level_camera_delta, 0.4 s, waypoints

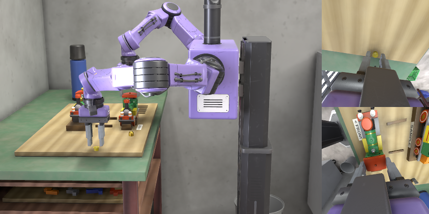R -133 388 1829, -1 100 1, -100 -1 7, 60. L -228 477 1463, 0 100 0, 100 0 -8, 29. Base. Camera 526, 0 24 97, 100 2 0

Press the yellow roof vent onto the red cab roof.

R500516500500499500490 L500516500500501500500 B500500500
